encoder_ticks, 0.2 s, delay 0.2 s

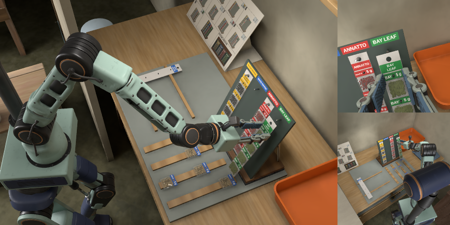R joints 9 29 -9 109 116 37 -134, 715 -52 271, 85 27 -44, 30 -95 0, 36. Torso joints 383. Base. Camera 416 -723 1303, 2 60 -80, 100 -7 -3
2149,2373,1947,3287,3373,2468,519,36,383,0,0,2048

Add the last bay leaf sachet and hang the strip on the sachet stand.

2144,2396,1949,3268,3420,2489,488,31,383,0,0,2048
